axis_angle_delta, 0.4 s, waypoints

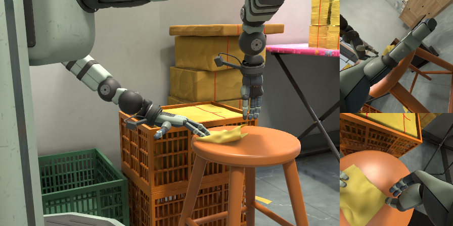R 438 -389 510, -41 2 -91, 91 -5 -41, 11, tips 12 22 104, 17 46 106, 3 46 105, -11 47 102. L 365 -240 428, 3 -42 -91, -13 90 -42, 81, tips 103 -4 29, 19 -102 98, 3 -108 101, -11 -102 98. Camera -587 -531 748, 92 33 -22, 33 -94 -2

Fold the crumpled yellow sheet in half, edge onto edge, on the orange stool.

right position: -0.6 0.3 0.3; rotation: 0.76 0.65 -0.04 0.9; gripper: 1.2; thumb: 0.0 0.0 0.0; index: 0.0 0.0 0.0; middle: 0.0 0.0 0.0; ring: 0.0 0.0 0.0
left position: 0.0 0.0 0.0; rotation: 0.80 0.60 0.07 0.1; thumb: 0.0 0.0 0.0; index: 0.0 0.2 0.1; middle: 0.0 0.3 0.1; ring: 0.0 0.2 0.0
